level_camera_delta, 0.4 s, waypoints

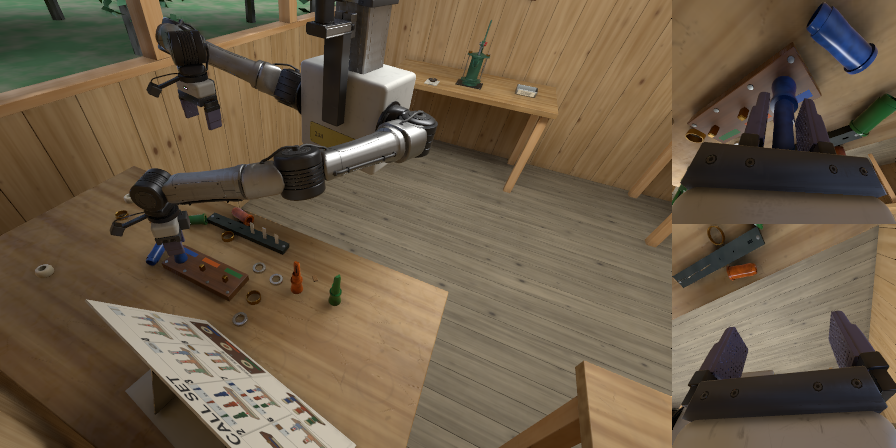R -343 391 842, 0 100 0, -79 0 62, 94. L -376 612 570, 0 100 0, -32 0 95, 32. Base. Camera 692, 4 67 74, 100 -6 0

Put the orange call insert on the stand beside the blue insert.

R501500499 L548471501500494500507 B500500500
